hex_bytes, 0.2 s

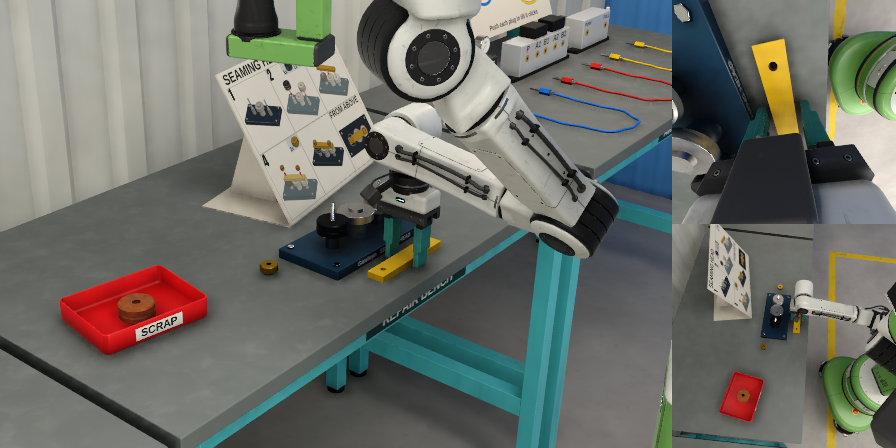R 130 781 1526, 0 100 0, 78 0 -62, 46. Base. Camera 797, 1 43 90, 100 -1 0

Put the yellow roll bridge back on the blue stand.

8027FE81080A808801C2D800800800
